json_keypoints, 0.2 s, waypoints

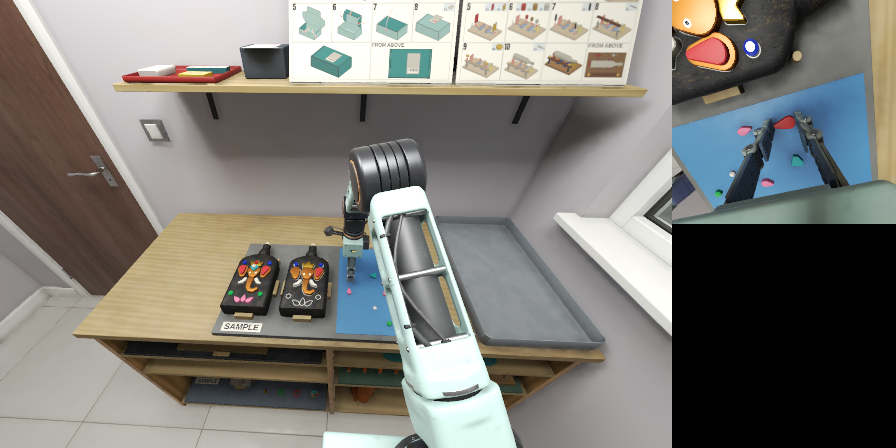R 575 116 44, 0 1 -100, 100 -1 0, 37. Base. Camera 5 139 733, 77 4 -64, 5 -100 0
{"arm": {"points": [574.8, 115.2, 163.7, 546.3, 116.7, 43.7, 603.2, 115.9, 43.6]}, "base": [0.0, 0.0, 0.000]}

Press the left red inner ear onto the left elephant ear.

{"arm": {"points": [572.8, 125.2, 204.4, 546.7, 127.3, 84.4, 598.6, 126.2, 84.3]}, "base": [0.1, 0.4, -0.001]}
